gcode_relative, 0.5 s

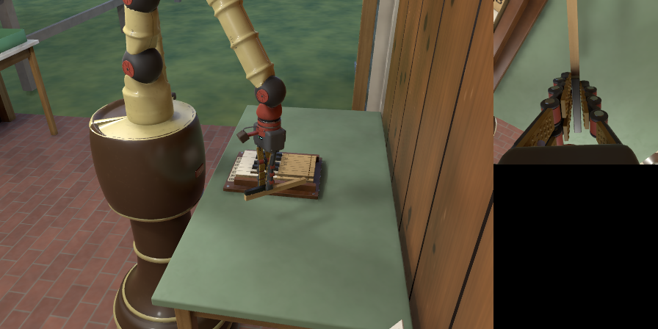R 506 -157 945, -2 -5 -100, 75 -66 2, 10. Base. Camera 832 -1145 1640, -31 80 -52, 94 35 -3

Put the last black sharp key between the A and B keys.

G91 G1 X-26.0 Y131.0 Z-0.3 A-1.1 B0.7 C-30.7 S0.0
